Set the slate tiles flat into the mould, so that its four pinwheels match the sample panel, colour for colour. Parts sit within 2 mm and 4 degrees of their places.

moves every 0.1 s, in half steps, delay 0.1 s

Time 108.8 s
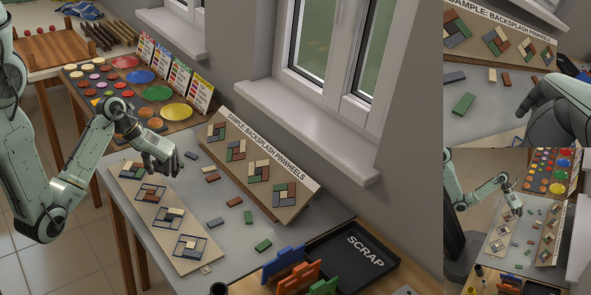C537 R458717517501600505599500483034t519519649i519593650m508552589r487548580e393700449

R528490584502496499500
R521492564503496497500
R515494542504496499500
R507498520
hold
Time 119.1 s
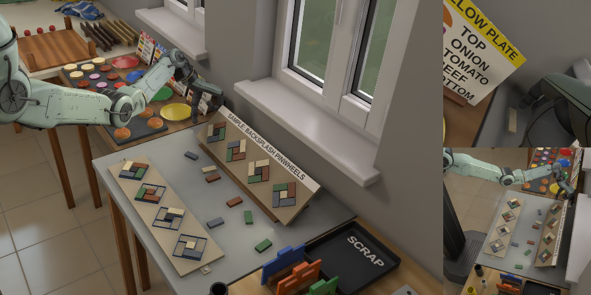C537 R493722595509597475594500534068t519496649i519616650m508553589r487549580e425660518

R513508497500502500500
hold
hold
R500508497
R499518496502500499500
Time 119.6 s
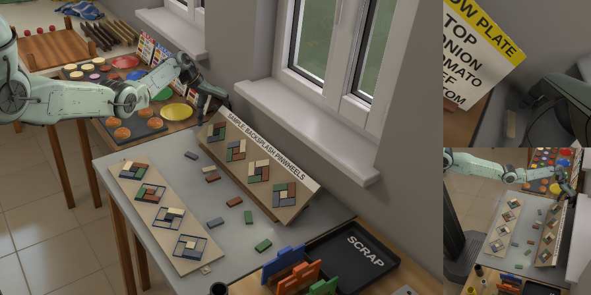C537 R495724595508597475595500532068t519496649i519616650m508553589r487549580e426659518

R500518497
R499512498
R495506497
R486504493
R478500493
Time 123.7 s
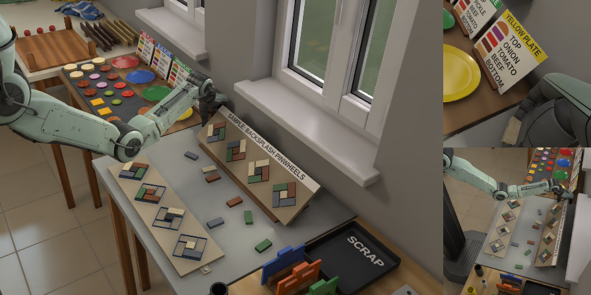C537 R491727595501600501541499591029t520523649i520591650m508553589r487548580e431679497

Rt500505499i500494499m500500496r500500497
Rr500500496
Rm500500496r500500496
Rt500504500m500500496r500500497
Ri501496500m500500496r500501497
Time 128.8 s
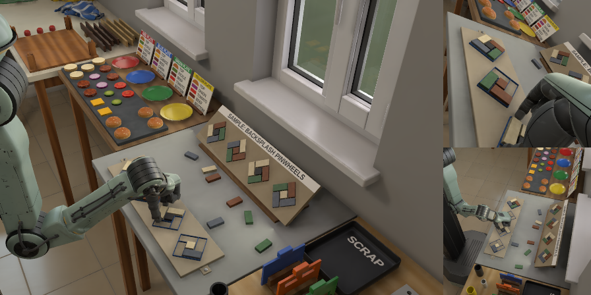C537 R459725477501600498521501598028t519523649i519589650m508553580r487550572e383709438

Rt500496500i500504500m500500502r500500502
Rm500500506r500499505
Rm500500507r500499506
Rm500500506r500499505
hold
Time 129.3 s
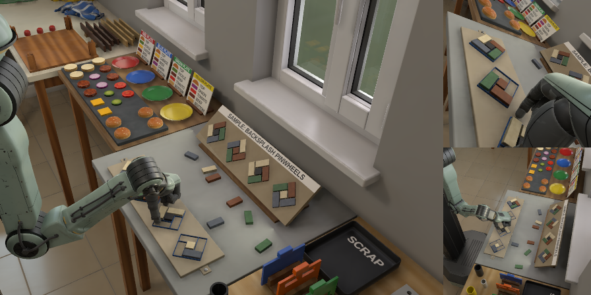C537 R459725477501600498521501598034t519519649i519592650m508552587r487548578e382709438

Rm500500502
Rr500500501
hold
R500498500
R500482500
R504468499t500502500i500498500
R523468499501512502500t500505500i500495500
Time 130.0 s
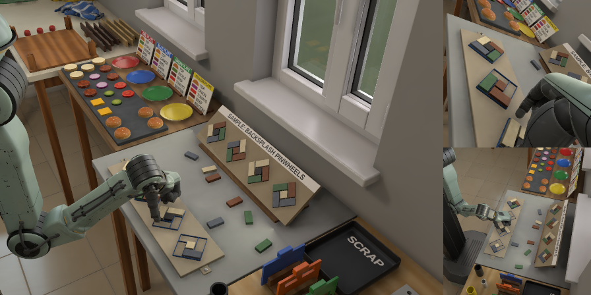C537 R459721477502600498521501598034t519520649i519592650m508552589r487548580e385710438

R547478499501528502500t500508500i500492500
R575488498501544502500t501510500i501490500
R594496498503554503500t500502500i500498500
R598500497503558503500t500504499i500496499m500500497r500500497
R601500497503558500500t500501500i500498500m499500500r500501500
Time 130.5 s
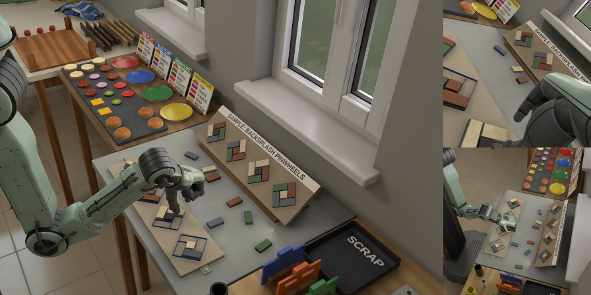C537 R479718476498600501559501581020t519528648i520583650m508552588r487548579e397709440

R601500497503558500500t500503500i500497500r500500501
R598500497503560500500t500499500i500501500m500500502
R598502497502560499500t500503500i500497500m500501500r500500499
R598504497503558497500t500500501i500499500m500500501r499500500
R591512498503554497500t500501500i499500500r500500501
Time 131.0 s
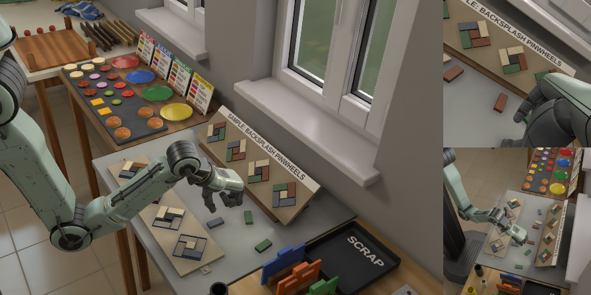C537 R507718476497600505593501537016t520531649i520580650m508552589r486548579e411707443

R578522498503548497500t500505499i500496499m500500498r500500498
R560526499500536497500t500502500i500499500m500501500r501500500
R540524500500524497500t500505499i500496499m500500498r500500498
R518514500500512497500i500497500m500500496r500500497
Rt500498500i500501500m500500501r500500501
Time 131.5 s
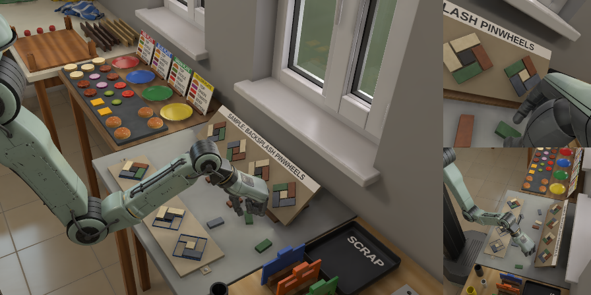C537 R522724475500600507600500508010t520536648i521577649m508552586r487548577e417705446

Ri500503501
R500502500
hold
R500510500500502500500m500500501
R500520503t500501501i500498500
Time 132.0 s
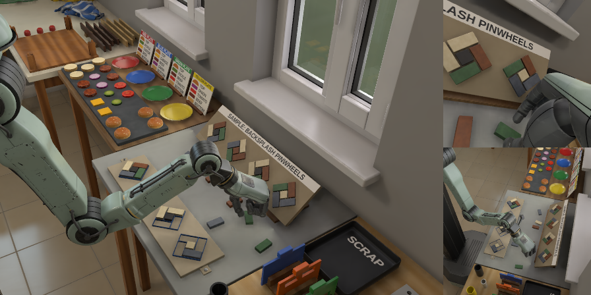C537 R522725475500600507600499508015t520532648i521580650m508552589r487548580e416705446

R500520503t500504500i500495500
R498514501i500496499m500500499r500500499
Rt500501500i500499500m499500500r500500501
Rt500501500i500499500
R500504500t500503499i500496499m500500498r500500498
Rm501500496r500500496
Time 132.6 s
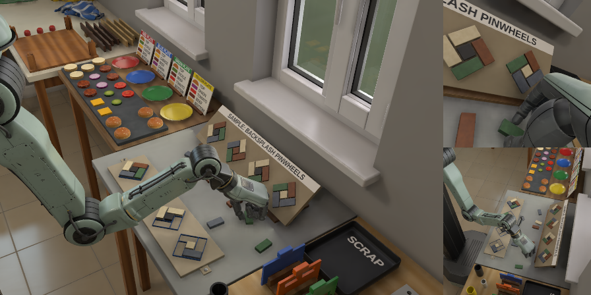C537 R522728476500600507600499507009t520536649i521576650m507552589r487548580e415705446

hold
Ri500498500m500500496r500500497
Rm500500496r500501497
hold
Rt500503500r500501498
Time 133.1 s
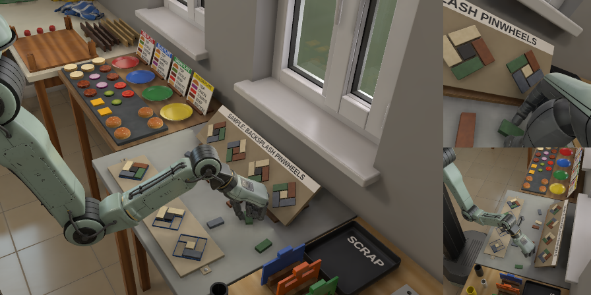C537 R522728476500600507600499507008t520536648i521573650m508553583r487549574e415705445

R500500500
R500486500
R497470500499498498500t500504499i500497499
R476462497499486496500
R451466492500472494500
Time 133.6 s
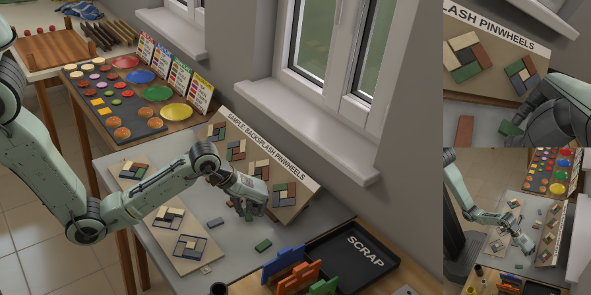C537 R520722475502600506599498512007t520537648i521574650m508553582r487550573e415706445

R426474488501458492500
R410480485501448489500
R403490483502442487500
R401498483504440489500
R401500483505440490500
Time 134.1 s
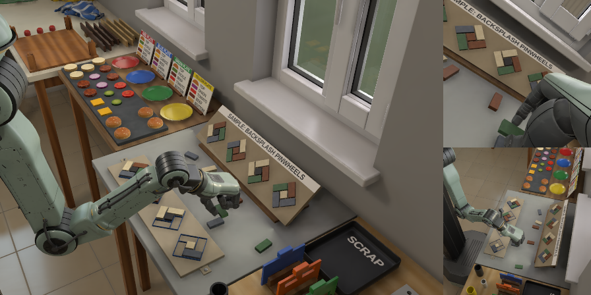C537 R496718472509599510581487557007t520537648i521574650m508553582r487550573e395709439

R401502483506442492500
R402502482509442492500
R405502482509442492500
R412500484509446495500
R423504485509452498500
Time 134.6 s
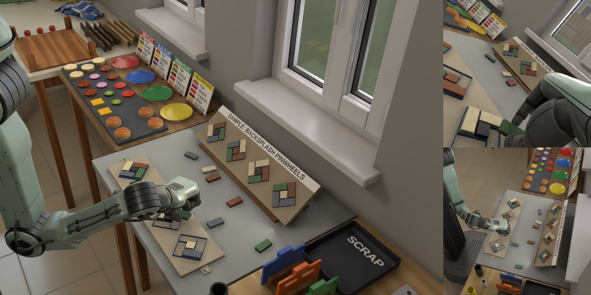C537 R469718468510597522540475589007t520537648i521574650m508553582r487550573e381709440

R443512489507462499500
R461520494504474499500
R480514496501486502500
hold
hold
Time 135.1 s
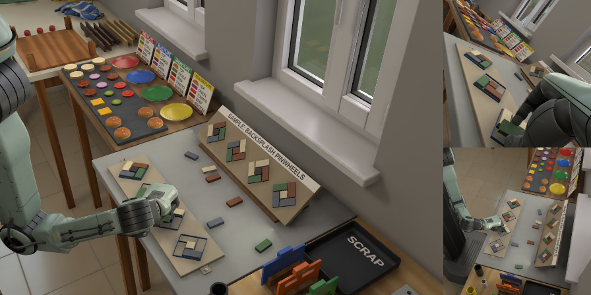C537 R460721466506596528520472594007t519537648i521574650m508553582r487550573e379709441

R500502500
hold
R500506500501500502500
R502512499
R502512499
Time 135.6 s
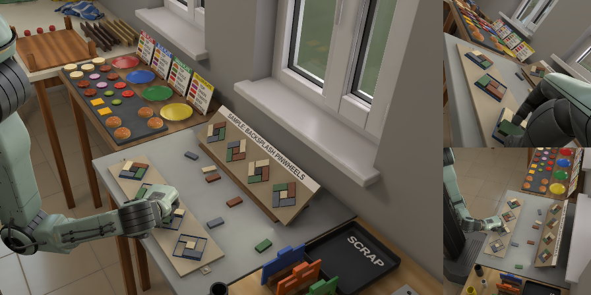C537 R460722466505596528520471594007t519537648i521574650m508553582r487550573e379709441

R500508500
R496506498
R495504497501500502500t500503500i500498500
R499502498501500507500t500501500i500499500
R503504500501498510500t500499500i500500499
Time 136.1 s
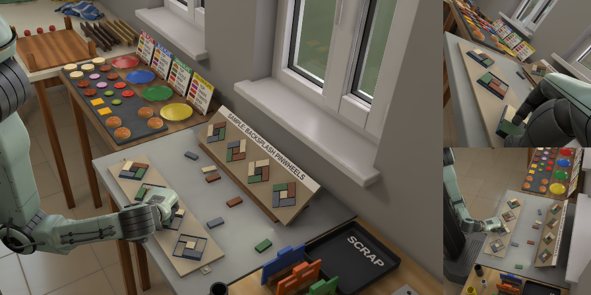C537 R459724466503596529521471593007t519537648i521575650m508553582r487550573e379709441

R504504499501498507500i500500499
R503502500t500498500i500501500
Rt500497500
Rt500495500i500502500
Rt499495501
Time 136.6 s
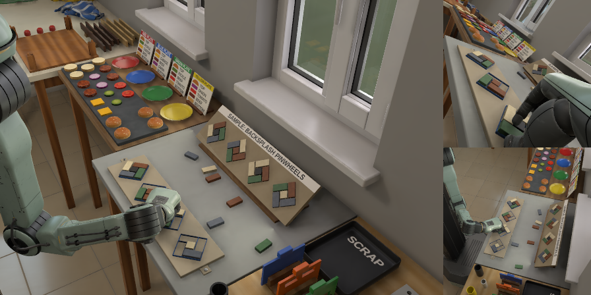C537 R460724466500596529521472594009t520536648i521576650m508552582r487550573e381709440

Rt499495501
Rt499494501
hold
Rt499494501
Rt499494501
Rt499494501
Rt499493501
R500500500
R500486500t499493501
R504472499500502500500t499492501i499502500
R526472493497506500500t500495500i499507500m500500503r500499503
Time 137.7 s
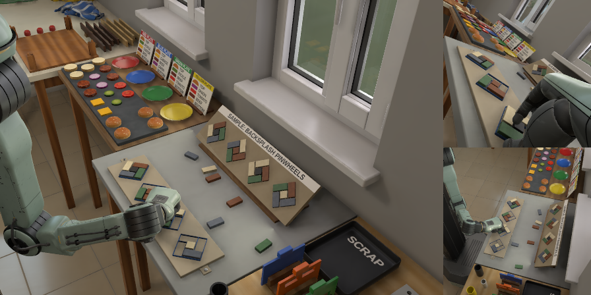C537 R460722466500596529521472594018t519528649i521578650m508552582r487550573e383709440

R553482488496514501500t501495500i499510500r500499505
R583492483493522504500t501494500i499512501m500501504r500499505
R604496479488526505500i499508500m500500503r500500504
R612498477488528505500m500500504
R612500477488528505500
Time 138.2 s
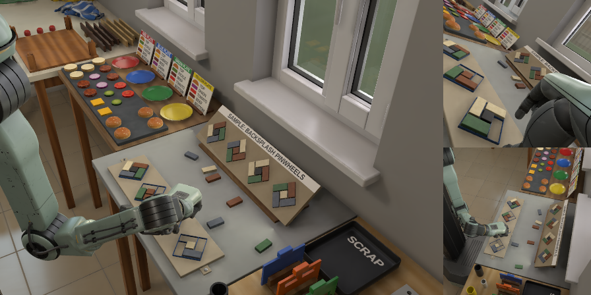C537 R480718461501598522538480590033t519520649i519592650m508553587r487549579e401709436

R612500477487528503500i500501500
R612498477487530503500
R614500475488530505500
R611504475491528505500
R602512477491528505500
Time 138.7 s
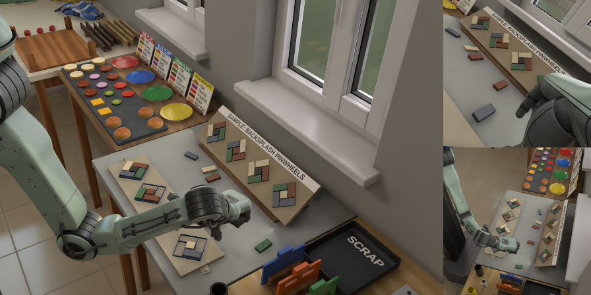C537 R511718454499599511562492578034t519520649i519593650m508553589r487549580e424703433

R592520481491524505500
R569524485493518501500
R545524490494512500500
R522514494497506500500
hold
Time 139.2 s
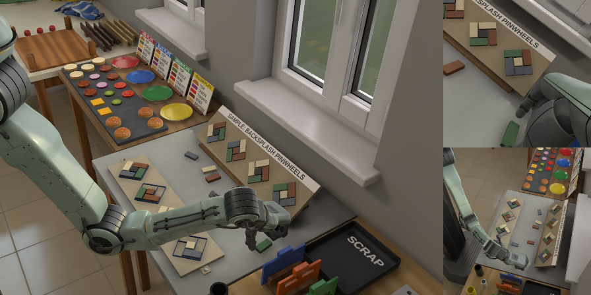C537 R531724449495600506575500567034t519520649i519593650m508553589r487549580e435698432

R500500500
hold
R498502501
R498510501499502498500
R498518501t500502500i500499500
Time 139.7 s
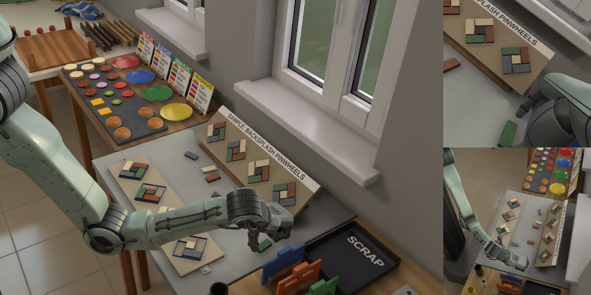C537 R531724449496600506575499566034t519520649i519593650m508553589r487549580e434698433

R498518501t500504500i500495500
R501514502t500504499i501496500m500500499r500500499
R500508500t500501500i500499500m499500500r500499500
Ri500499500
Rt500504500i500496500m500500499r500500499
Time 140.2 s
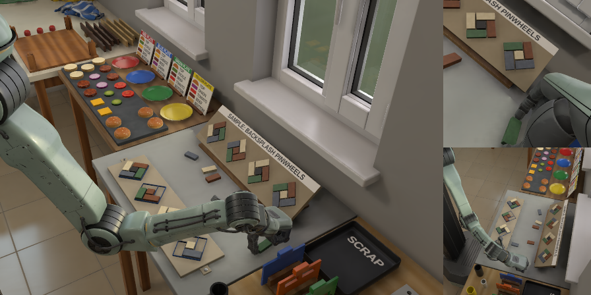C537 R531728449496600505575499566029t520523649i520589650m508553589r487548579e433699433

Ri500495500m500500496r500500497
Rt500505499i500495499r500500496
Rt500506499m500500496r500500496
Rm500500496r500500497
Rm500500496r500501497
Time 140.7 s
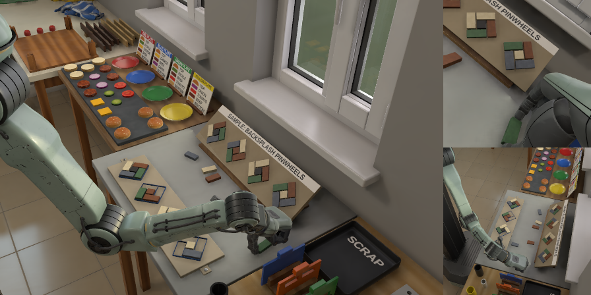C537 R531728449496600505575499566026t520524648i520587649m508553583r487548574e433699433

Ri501496500
Rr500501498
hold
R501500502
R500486503
R496468501500502500500
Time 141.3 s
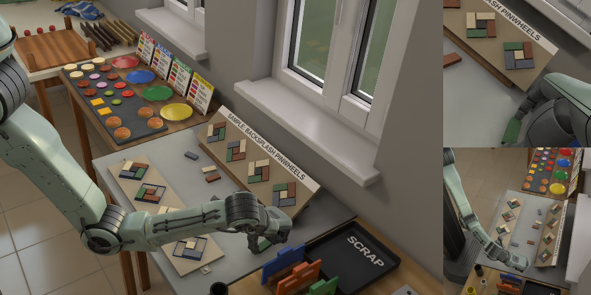C537 R531727449496600505576499566026t520524648i520587650m508553581r487549571e433699433

R477462501500512497500
R453466504499524496500
R430476505499534496500
R417482508498542494500
R409492508496546495500
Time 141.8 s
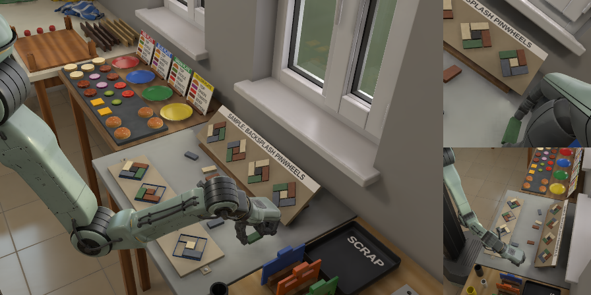C537 R519719450501600505587497548026t520524648i520587650m508553581r487549571e416705436

R403498507496548495500
R400500507493550495500
R399500508493552495500
R406502508495548497500
R416504507493544498500
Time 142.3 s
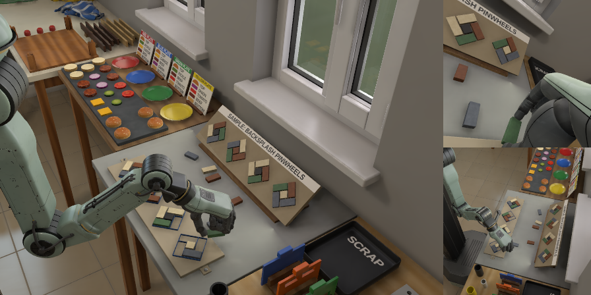C537 R493718452508600498600492503026t520524648i520587650m508553581r487549571e384709438

R436510505493534498500
R456520504496524498500
R474518501498514501500
hold
hold
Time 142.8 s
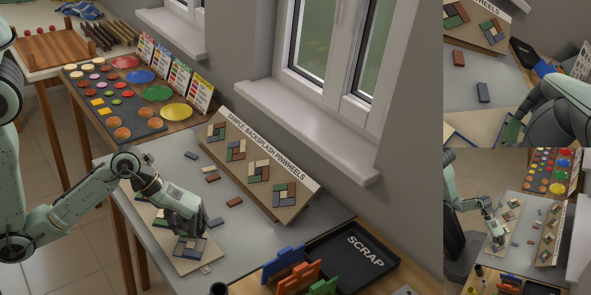C537 R479721453508599493597490479026t520524648i520587650m508553581r487549571e373708433

hold
hold
R500508500
R498514501
R498512501
